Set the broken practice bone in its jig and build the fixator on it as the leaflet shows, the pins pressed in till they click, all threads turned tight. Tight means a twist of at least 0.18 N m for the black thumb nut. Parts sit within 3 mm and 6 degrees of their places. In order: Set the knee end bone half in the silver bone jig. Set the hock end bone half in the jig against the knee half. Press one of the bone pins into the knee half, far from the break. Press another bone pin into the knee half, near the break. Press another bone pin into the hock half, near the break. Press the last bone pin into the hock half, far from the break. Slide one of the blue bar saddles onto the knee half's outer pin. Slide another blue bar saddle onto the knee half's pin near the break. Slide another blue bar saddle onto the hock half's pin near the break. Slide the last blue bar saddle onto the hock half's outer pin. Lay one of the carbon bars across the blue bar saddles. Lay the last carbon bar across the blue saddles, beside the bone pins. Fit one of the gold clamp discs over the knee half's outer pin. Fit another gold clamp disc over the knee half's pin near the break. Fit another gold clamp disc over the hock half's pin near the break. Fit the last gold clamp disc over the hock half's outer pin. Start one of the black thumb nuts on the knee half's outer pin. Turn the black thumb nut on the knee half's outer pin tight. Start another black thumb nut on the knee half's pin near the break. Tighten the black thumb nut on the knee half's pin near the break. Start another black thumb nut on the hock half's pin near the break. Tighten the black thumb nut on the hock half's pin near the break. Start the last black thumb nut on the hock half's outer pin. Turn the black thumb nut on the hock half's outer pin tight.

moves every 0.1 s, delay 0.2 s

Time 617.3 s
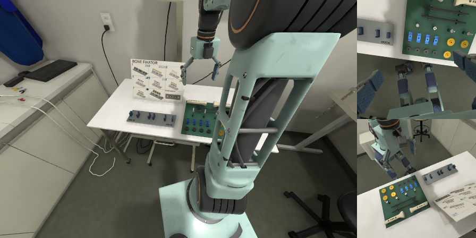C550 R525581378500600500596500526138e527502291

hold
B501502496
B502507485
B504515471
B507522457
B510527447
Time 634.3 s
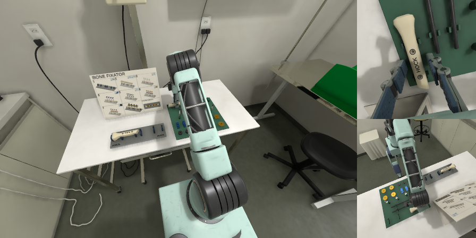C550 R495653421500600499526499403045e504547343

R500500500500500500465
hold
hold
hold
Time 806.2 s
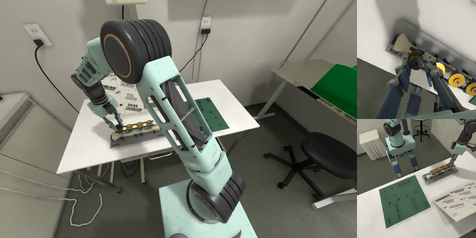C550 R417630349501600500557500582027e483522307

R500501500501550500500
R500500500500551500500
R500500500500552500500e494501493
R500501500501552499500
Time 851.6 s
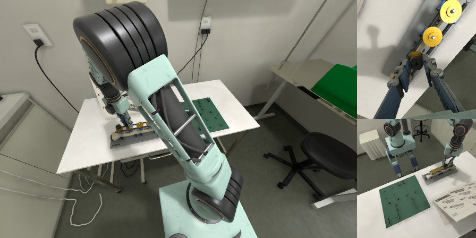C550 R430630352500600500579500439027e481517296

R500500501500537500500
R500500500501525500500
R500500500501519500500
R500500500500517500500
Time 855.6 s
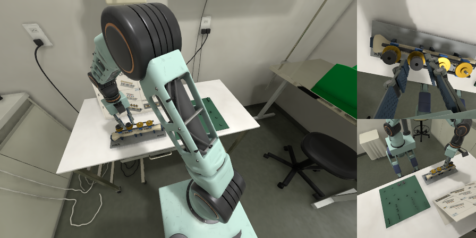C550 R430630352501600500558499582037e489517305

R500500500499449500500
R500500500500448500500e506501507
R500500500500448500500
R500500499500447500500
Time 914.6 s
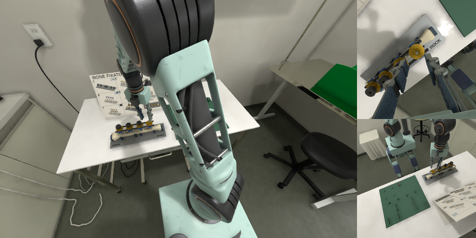C550 R460623358500600500599500483039e498508294

R552515505500492500500
R552516505500492500500
R551516505500492499500
R550516505500492499500
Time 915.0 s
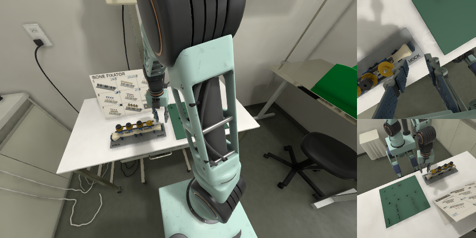C550 R482630360500600500600500496039e505507295

R551516505500492500500
R551516505500492500500
R552516505500492499500e509503513
R551515505500493499500
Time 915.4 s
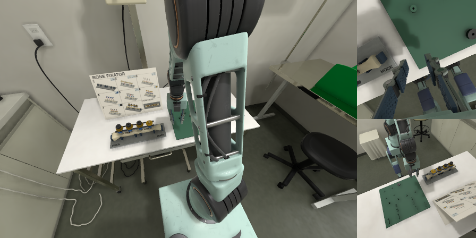C550 R504637363500600500600500508039e511507300

R551516504500492499500
R550516505500492499500
R543514504500493499500
R535510504500495500500
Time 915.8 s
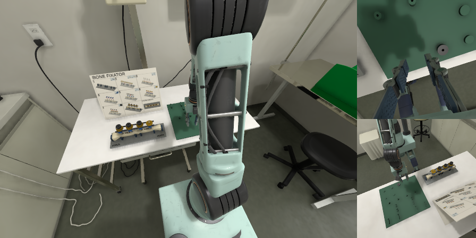C550 R527645365500600500598500520039e517509307

R524507502500496500500
R514504501
R505502501
hold
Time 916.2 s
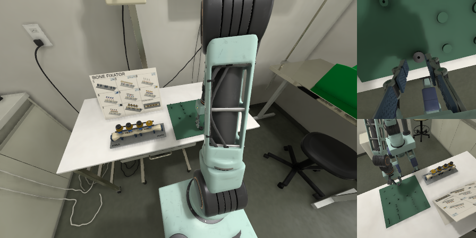C550 R538648366500600500597500526039e522511312

hold
hold
R500508500
R500517499
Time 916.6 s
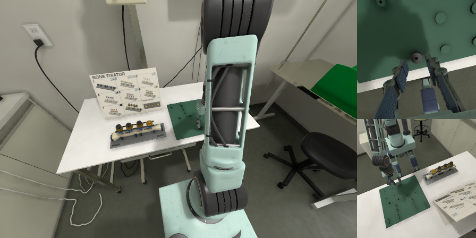C550 R538648366500600500597500525039e522511312

R500519499
R500515500501500500500
R500511500
R500506500
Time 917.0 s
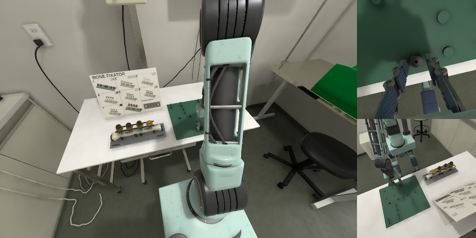C550 R538655366500600500597500525039e522514317

R500502500
hold
hold
R500500500500500500462
hold
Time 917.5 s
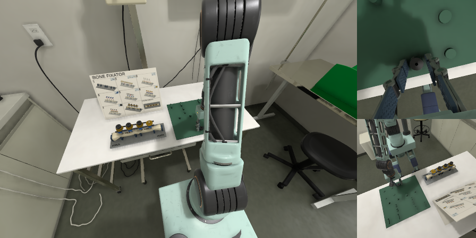C550 R538657366500600501597499525039e522515318

hold
hold
hold
hold
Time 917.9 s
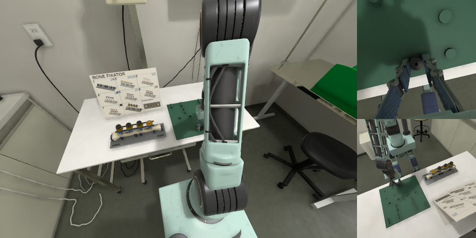C550 R538657366500600501597499525027e522515318

hold
hold
R499486500
R495471500
R485462499
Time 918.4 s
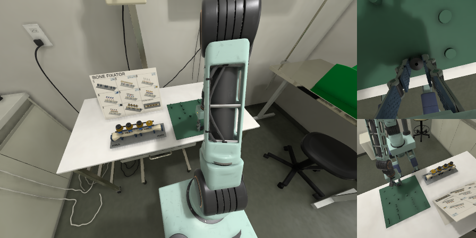C550 R538655366500600501597500525027e522514316

R473461498
R462469497
R453479497
R449487497
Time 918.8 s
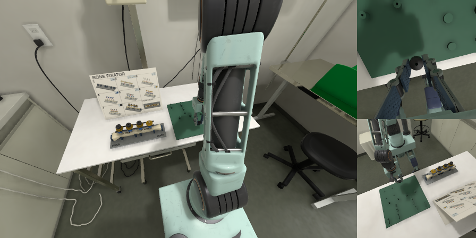C550 R524638365501600501597499525027e518507303

R448488496
R446488496
R447489496
R447489496
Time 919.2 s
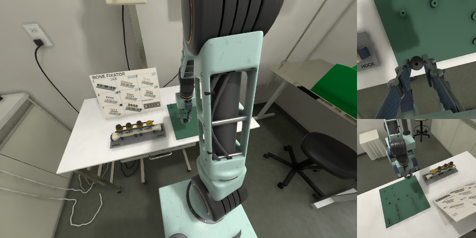C550 R505633364501600501597499525027e513506298

R447489496
R448489495
R448489496
R449489497
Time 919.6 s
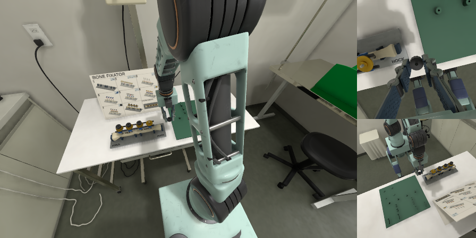C550 R481628361501600500597499525027e507506296

R451491496
R461497496e481506501
R473502498e484506502
R486505500
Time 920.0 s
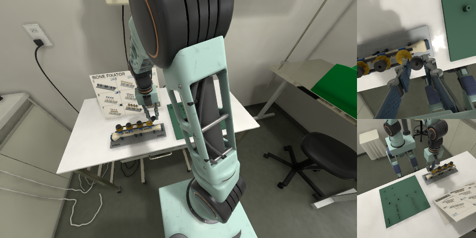C550 R461625360501600500597499525027e499509296

R496506500500500500500
R500504500
hold
hold
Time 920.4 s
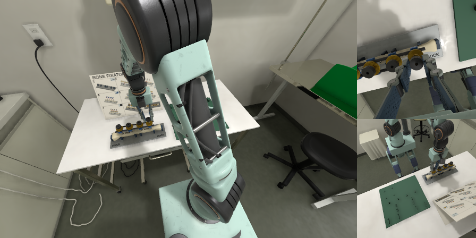C550 R457627359501600500597499526027e496510297

hold
R500502500
R500504500
R500506500
R500506500
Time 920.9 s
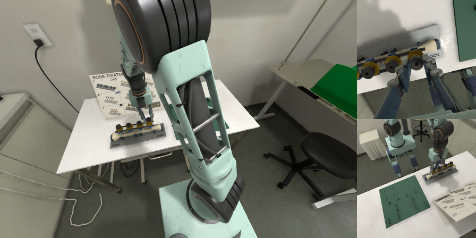C550 R457628359501600500597499526027e496510297

R500505500
R500505500
R500504500
R500500500
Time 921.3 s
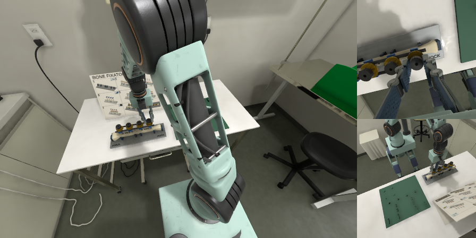C550 R457630360501600500597499526027e495511298

hold
hold
hold
hold
hold
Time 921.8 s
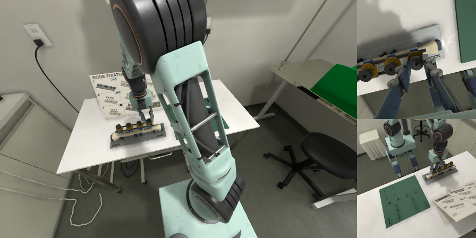C550 R457630359501600500597499526027e495511298

R500500500500523501500
R500501500501546501500
R500501500501554500500
R500501500501554500500
R500501500501555501500
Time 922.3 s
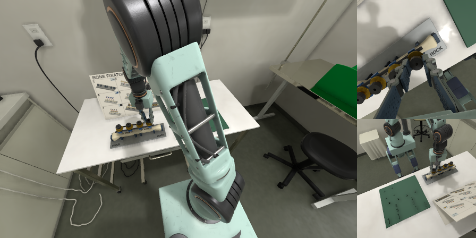C550 R457630360501600500596499472027e493511296

R500501500502555500500
R500501501502555500500
R500501501502555500500
R500500501502555500500
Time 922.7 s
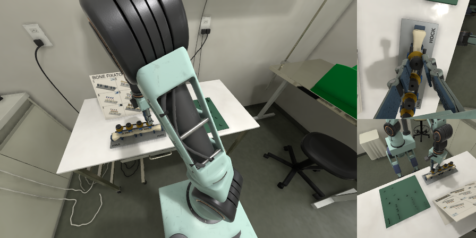C550 R457630359501600500545500411027e489512293

R500500501502555500500
R500500501502555500500
R500500501502555500500
R500500501502555500500e482508489
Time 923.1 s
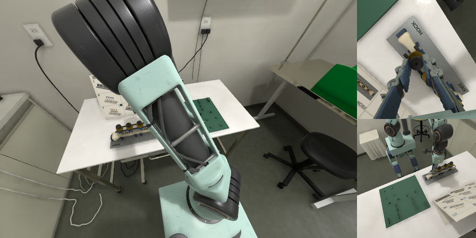C550 R457630359501600500454501411027e483514290

R500500501502551500500
R500500501502532499500
R501500501501513499510
R501500501501503499509
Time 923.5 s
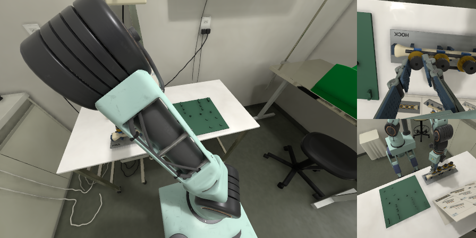C550 R457630359501600500413501451027e477516286

hold
hold
R500501500500500500500
hold
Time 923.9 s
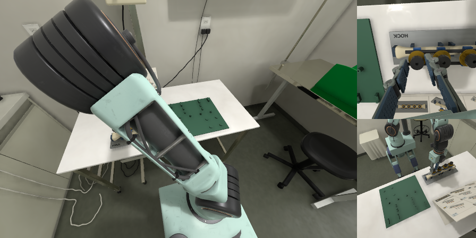C550 R457630360502600501412502453037e477517286

hold
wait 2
R500500500499478500500
R500500500499456500500
R501499500499449500500
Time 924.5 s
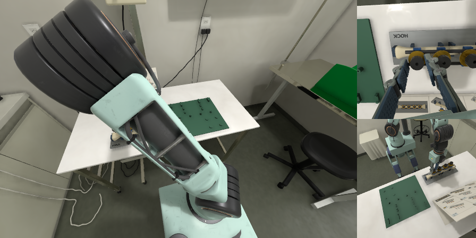C550 R457630360502600501414502450036e478516287

R500500499499448499500
R500500500499449499500
R500500500499449500500
R500500500499448500500
